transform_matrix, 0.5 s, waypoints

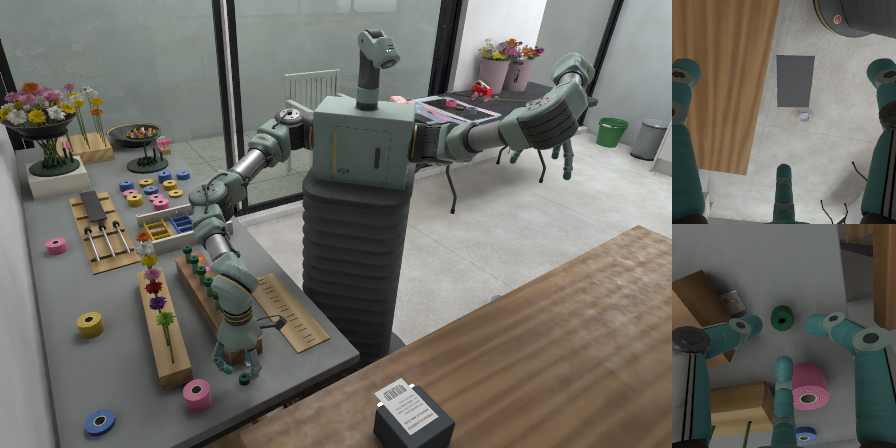R 616 -164 53, 0 0 -100, 100 -7 0, 44, tips 0 -30 146, 26 15 147, -26 15 147. L 48 503 406, 0 0 -100, 0 -100 0, 142, tips 0 82 147, 71 -41 147, -71 -41 147. Base. Camera 1271 154 858, -85 -15 -51, -20 98 4
right matrix: 0.072 0.997 0.002 0.616 0.997 -0.072 -0.001 -0.164 -0.001 0.002 -1.000 0.053; gripper: 0.044; thumb: 0.000 -0.030 0.146; index: 0.026 0.015 0.147; middle: -0.026 0.015 0.147
left matrix: 1.000 0.000 -0.002 0.048 0.000 -1.000 -0.001 0.503 -0.002 0.001 -1.000 0.406; gripper: 0.142; thumb: 0.000 0.082 0.147; index: 0.071 -0.041 0.147; middle: -0.071 -0.041 0.147
base: 0.000 0.000 0.000

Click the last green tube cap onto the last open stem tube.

right matrix: 0.076 0.997 0.006 0.615 0.997 -0.076 -0.001 -0.164 -0.001 0.006 -1.000 0.046; thumb: 0.000 -0.029 0.146; index: 0.026 0.014 0.146; middle: -0.025 0.015 0.147
left matrix: 1.000 0.000 -0.002 0.048 0.000 -1.000 -0.001 0.504 -0.002 0.001 -1.000 0.405
